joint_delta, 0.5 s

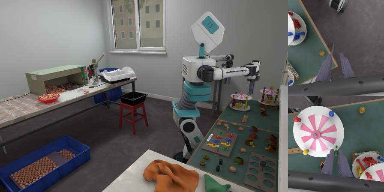R joints 92 -3 -92 53 -87 90 -72, 543 32 914, 0 0 -100, 79 61 0, 14. L joints 91 59 -84 107 -87 96 -97, 440 288 942, 0 0 -100, -57 82 0, 26. Torso joints 336. Base. Camera -392 -1486 1448, -2 95 -33, 100 0 -4

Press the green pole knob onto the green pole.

R495493498512498495519486
